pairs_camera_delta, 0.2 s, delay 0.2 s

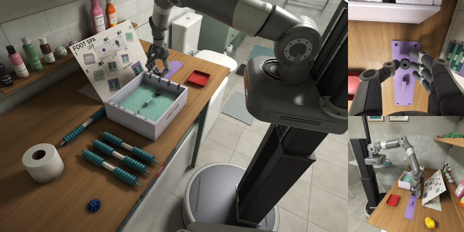R -88 -250 1236, -5 73 68, -87 -37 33, 23, tips 0 -27 176, 30 17 178, 0 19 174, -30 30 178. Base. Camera 731, 6 -72 -69

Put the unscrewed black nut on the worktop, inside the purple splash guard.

position x=-3 y=+9 z=+8 rotation rx=-1.4 ry=+0.2 rz=-0.3 grip=-15 thumb thumb_x=+0 thumb_y=+6 thumb_z=-2 index index_x=+0 index_y=+0 index_z=-1 middle middle_x=+0 middle_y=-6 middle_z=-2 ring ring_x=+0 ring_y=+0 ring_z=+0 | base forward=+0 left=+0 turn_left=+0.0
